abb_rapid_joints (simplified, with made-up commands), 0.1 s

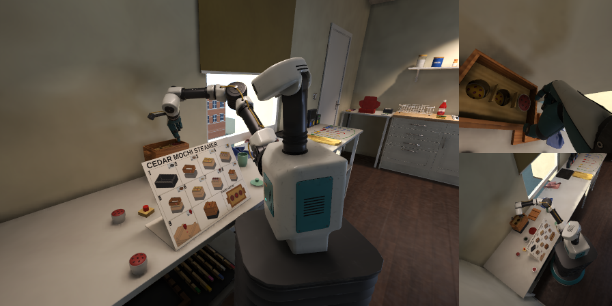R joints -8 129 73 -89 78 -124, 424 -603 1093, -26 -10 -96, 35 -94 0, 38, tips 16 11 124, 15 84 126, 6 44 74, -10 40 66, -22 39 58. Torso joints 248. Base. Camera 283 509 1399, -12 -93 -34, -99 13 1
MoveAbsJ [-8.2,129.1,72.5,-88.8,78.4,-123.8], v10, fine, tool0;
g_MoveTo 38.0;
Set_thumb [15.6,10.6,124.2];
Set_index [15.2,83.5,125.7];
Set_middle [6.4,43.6,73.9];
Set_ring [-9.8,40.3,65.6];
Set_little [-21.7,38.8,58.4];
Set_torso [247.8];
Set_base [0.0,0.0,0.0];

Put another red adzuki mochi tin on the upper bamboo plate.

MoveAbsJ [-4.4,128.6,76.1,-89.3,81.7,-118.7], v200, fine, tool0;
g_MoveTo 37.9;
Set_thumb [15.5,10.7,124.3];
Set_index [15.2,84.3,125.7];
Set_middle [6.4,43.8,73.9];
Set_ring [-9.8,40.3,65.7];
Set_little [-20.6,38.8,59.7];
